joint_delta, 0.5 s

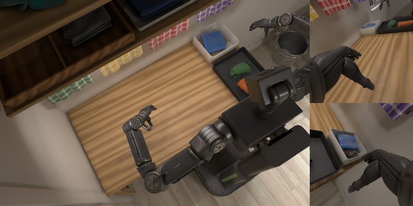R joints 61 86 -77 88 118 -38 -44, 492 -471 998, 9 5 -99, 88 47 10, 81, tips 13 -10 103, 17 89 104, 3 90 105, -10 90 102, -24 88 86. L joints -23 68 17 107 110 -64 -37, 382 345 986, -16 -32 -93, -74 67 -10, 81, tips 12 10 103, 18 -89 104, 3 -89 105, -11 -90 102, -23 -88 86. Torso joints 803. Base. Camera -57 449 2288, 36 -11 -93, -51 -85 -10

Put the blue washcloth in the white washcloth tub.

R505584514602484497556500t500500500i500499500m500500500r500499500l500500500 L502501498499500501500500t500500500i500500500m500500500r500500500l500500500
